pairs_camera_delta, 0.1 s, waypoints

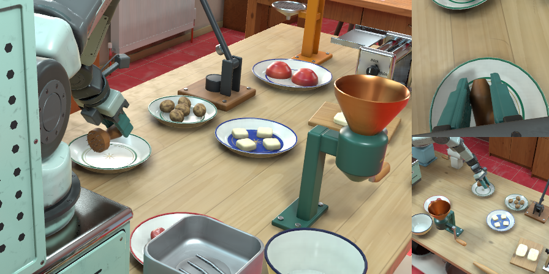R -185 -22 1468, 29 52 81, 83 28 -47, 29. Camera 692, 6 -90 -43

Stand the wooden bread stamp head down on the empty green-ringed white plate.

position x=-9 y=-24 z=-30 rotation rx=-5.0 ry=-1.7 rz=+2.9 grip=-1
